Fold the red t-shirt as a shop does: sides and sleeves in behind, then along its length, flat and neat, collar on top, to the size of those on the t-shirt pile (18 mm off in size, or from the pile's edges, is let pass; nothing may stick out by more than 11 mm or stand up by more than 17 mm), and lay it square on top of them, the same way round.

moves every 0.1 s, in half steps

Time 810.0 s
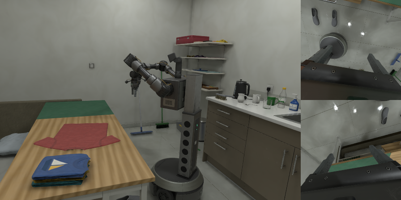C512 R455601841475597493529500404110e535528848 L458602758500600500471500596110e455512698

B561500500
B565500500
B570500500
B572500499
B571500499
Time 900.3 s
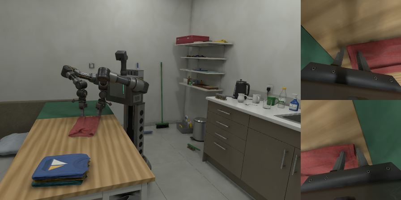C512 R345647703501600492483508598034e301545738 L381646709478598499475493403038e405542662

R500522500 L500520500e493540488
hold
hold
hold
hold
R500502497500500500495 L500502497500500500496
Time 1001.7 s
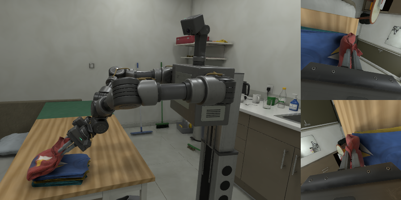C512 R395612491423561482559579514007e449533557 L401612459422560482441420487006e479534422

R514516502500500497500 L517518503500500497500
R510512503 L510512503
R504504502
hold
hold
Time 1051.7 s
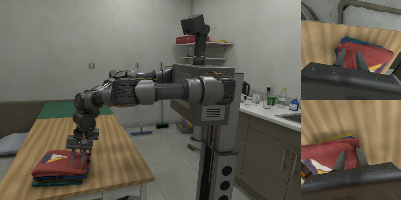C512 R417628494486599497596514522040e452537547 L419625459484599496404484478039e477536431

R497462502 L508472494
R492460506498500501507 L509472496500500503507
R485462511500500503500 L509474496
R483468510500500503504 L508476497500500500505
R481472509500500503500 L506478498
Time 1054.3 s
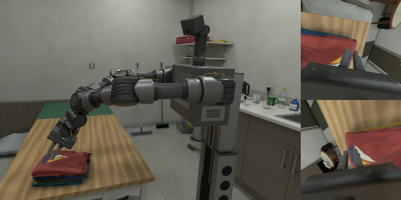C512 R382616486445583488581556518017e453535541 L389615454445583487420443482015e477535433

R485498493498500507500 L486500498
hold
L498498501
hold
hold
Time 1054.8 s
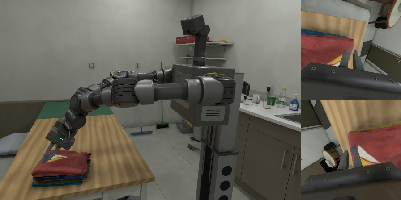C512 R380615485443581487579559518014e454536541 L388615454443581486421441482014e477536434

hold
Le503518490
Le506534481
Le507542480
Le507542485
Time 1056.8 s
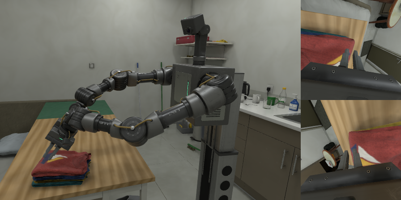C512 R380616485442581487579559518014e454536541 L387615454443581487421441482014e487573432

R481510494499500506500 L475506503499500506500
R476512495499500506500 L471510504499500506500
R476516495499500506500 L468514504499500506500
R476518495498500507500 L469516505498500507500
R479522495498500507500 L472520503498500507500
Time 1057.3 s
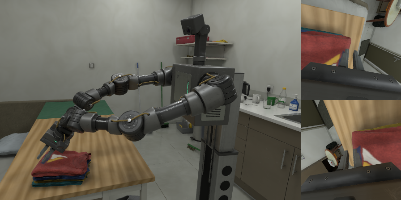C512 R374620484438578486576563517014e456542536 L379619455439578486424437483014e484569436

R483526497499500506500 L478522501498500507500
R488528497499500506500 L483526500499500506500
R490530497499500506500 L487530499499500506500
R493530498 L488532501
R494530499500500503500 L491532501500500503500
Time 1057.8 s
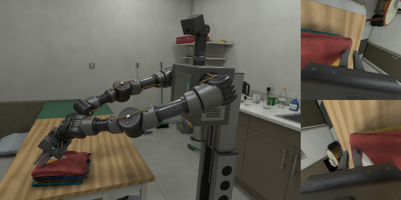C512 R371627483436575485573566517014e460551531 L375626454436575485427434483014e483567442

R497530500500500503500 L494530502500500503500
R498526501 L497528500500500503500
R500516500 L500518500
hold
hold
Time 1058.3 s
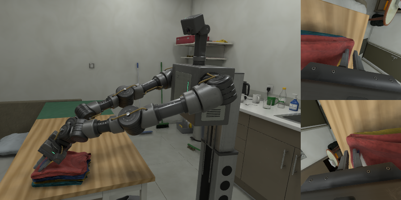C512 R371631483435574485572567517014e465558526 L375631455435574485428433484014e483567448

hold
L500502500
R500500500
hold
hold
hold
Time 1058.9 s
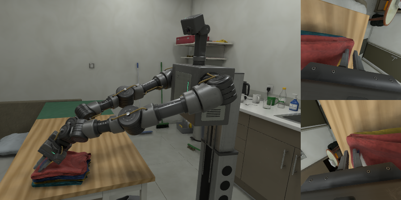C512 R371631483435574485573567517014e465558525 L375631455435574485427433484014e483567448

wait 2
R498500504 L500498497
R499500508498500501500 L502498493
R498498511 L505500489500500503500
R498496514 L503500488
R499498516 L502498489
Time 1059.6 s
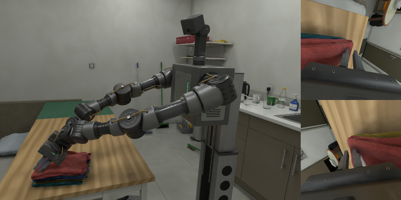C512 R370631485434574485572567516014e461555532 L375631453434574485428432484014e484570444

R499498516501500502500 L505496486
R497498517 L506498488
R499498516 L503500488
R498498514498500501500 L502498489
R498496511 L502496493498500501500
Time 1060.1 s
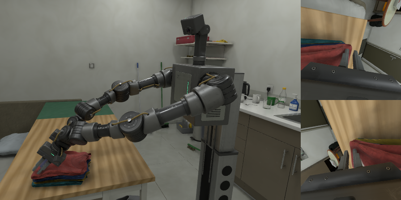C512 R370630488434573485572568516014e457552538 L376631450434574485428432484014e485571439

R500488507500500500500 L502488496
R501476502502500499500 L503478498502500499500
R503468500502500496500 L503466498502500496500
R504466499501500494500 L506464498
R509466499501500494500 L508464501501500494500
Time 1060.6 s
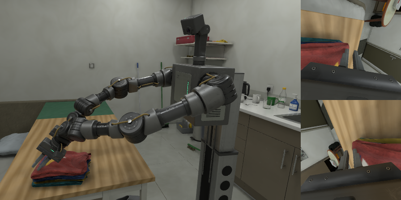C512 R370626490435574485572567517014e455547541 L377626449435574485428433483014e485570435

R510466497501500494500 L514468505501500494500
R518468494502500493500 L519468509502500493500
R525472490501500492500 L525474511501500492500
R529476486501500492500 L531476512501500492500
R531480485502500493500 L532482514502500493500
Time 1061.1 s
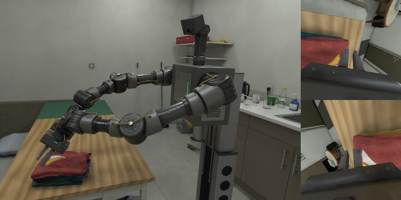C512 R375617488440578486577562517014e453540542 L382617451439578486424438483014e486571432

R529486486502500493500 L532488514502500493500
R525490487501500494500 L528492512501500494500
R516496491
L504498502
hold
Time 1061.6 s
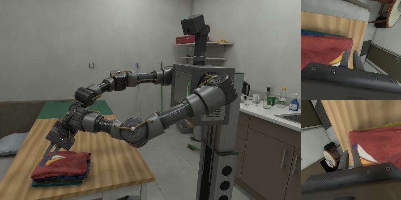C512 R380615485442581487579559518014e453537542 L388615453442580487422441482014e487574431

L501500502
hold
hold
R504502495493500498500 L500502507508500501500
R506504491485500496500 L498504514514500502500
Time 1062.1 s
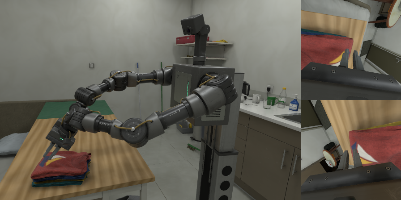C512 R381615485443581486579559517014e453537542 L388615454442581488422441481014e487574431

R508510487479500495500 L500510520520500503500
R507514485479500495500 L499514523521500505500
R509522486479500495500 L501522522521500505500
R509528486483500497500 L503528518518500504500
R509540489488500497500 L502538513512500503500
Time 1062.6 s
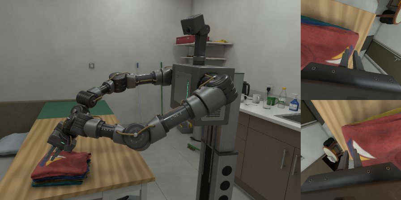C512 R383620481446579472581558507014e451542549 L388620459439580502424442471014e490579431

R509544491492498499500 L503544510507500502500
R508546494 L503546508504500502500
R506542498 L506544505
R502526503502500499500 L504528499500500500500
R501512512504500499500 L505512494496500498500
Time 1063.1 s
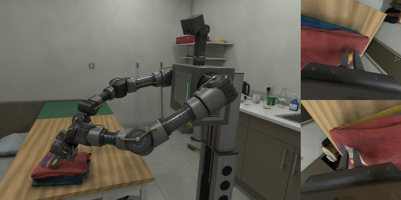C512 R384630480447579469582557506014e453550549 L389630461439579504424443469014e493583431

R497502517506500501500 L503500488493500498500
R498502521507500502500 L505500486493500498500
R496500525508500501500 L505500484493500498500
R497500527510500500500 L507502482490500497500
R496500525510500500500 L506502481490500497500
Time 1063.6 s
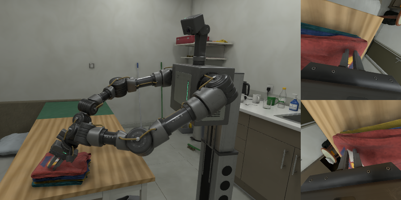C512 R383630485446580474581558509014e452548551 L390631457440580500423442473014e493583430

R496502525508500501500 L506500481490500497500
R496502525508500501500 L504500482492500496500
R496502522508500501500 L504500485492500496500
R497500520508500501500 L503502488493500498500
R497498517 L505500489494500499500
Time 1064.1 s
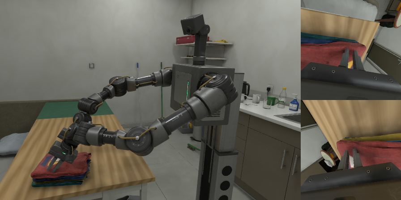C512 R382631491445581480581557514014e452548552 L391631453442581494421443477014e492582429

R501488509503500500500 L505490494
R505478504502500499500 L506480498499500498500
R509470499e495470504 L507474502
R510468497499500498500 L508470504502500499500
R512470496498500497500 L509472506503500498500
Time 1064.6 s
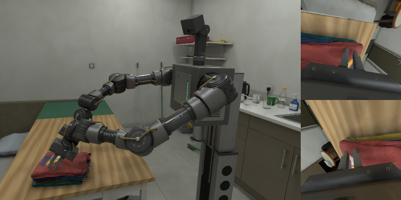C512 R384626492446582481581557514014e450542554 L392626452443582493421443477014e492582428

R515476497 L512476506
R519484489498500497500 L515484511504500499500
R524490482495500496500 L518492511507502500500
R528494474491500494500 L521496515510502500500
R532494469489500495500 L521496519512500499500
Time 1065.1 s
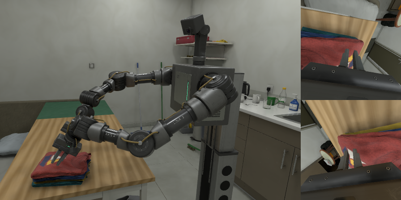C512 R389622489448583478583555512014e450540556 L396622455443582498420445475014e494584428

R534498465489500495500 L523498525513500498500
R530498470491498494500 L519496523512500499500
R517498480 L512498513507500500500
R507500492496500498500 L505500504
hold
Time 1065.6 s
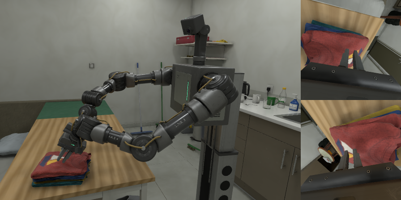C512 R395621483451583472585553509014e450541556 L400622459444583504420447471014e496588430

R500500500500500500500
hold
hold
hold
R506500495499500498500 L504500505503500500500
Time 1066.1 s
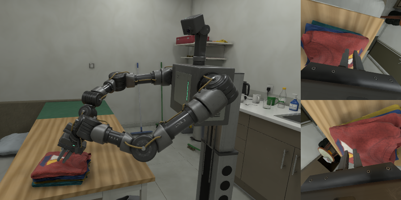C512 R395621483451583472585553509014e450541556 L400622459444583504420448471014e496588430

R512504489496500498500 L508504507504500499500
R515514487496500498500 L509514509
R512522489498500497500 L508524507502502499500
R508530494 L504530505502502499500
R506536495499500498500 L502532503
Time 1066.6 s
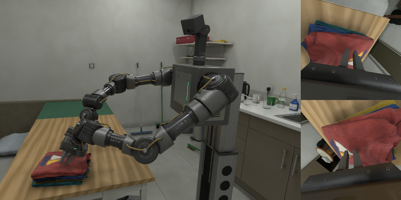C512 R398626480453583470586551508014e450544555 L402627461445583507419449470014e498590430

R503536498 L501532502502500499500
R502532499 L503530500
R501520504502498499500 L503518498
R501508512 L505508496497500500500
R499500518506500501500e498492504 L504500495494500499500
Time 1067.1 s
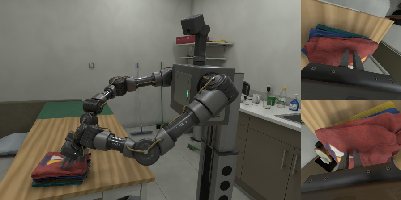C512 R398632481454584471586550509014e451548554 L402632460445584506419449470014e499592429

R499500523506500501500e496488505 L504498495493500498500
R499500523506500501500 L504500492493500498500
R500502524507500500500 L506502491493500498500
R500502524508500501500 L506500491493500498500
R500502527508500501500 L507500490492500496500
